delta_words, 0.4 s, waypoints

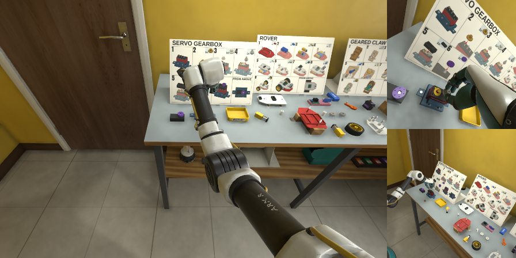R 67 447 651, 1 100 7, 10 -7 99, 7, tips 15 35 124, 24 57 125, 7 57 126, -10 40 61, -22 40 56. Base. Head -22 38. Camera 1353, 3 70 71, 100 -4 0

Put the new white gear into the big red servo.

R right 2 down 8 away 6 tipaway 0 close 7t500503499i500499499m500498499r500500500l500500500 B500500500
